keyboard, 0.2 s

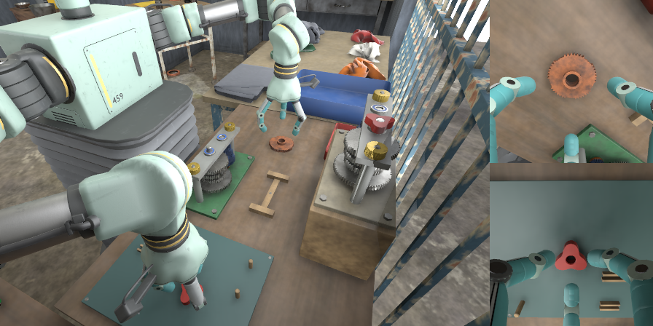R -107 446 194, 0 100 0, -59 0 81, 41, tips 0 -29 146, 25 14 147, -25 15 146. L 99 415 640, 0 100 0, 74 0 -68, 87, tips 0 51 146, 45 -26 147, -44 -26 146. Base. Camera 494, -1 66 75, 100 2 0

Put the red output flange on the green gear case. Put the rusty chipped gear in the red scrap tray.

L> d4 f18 w2 q14
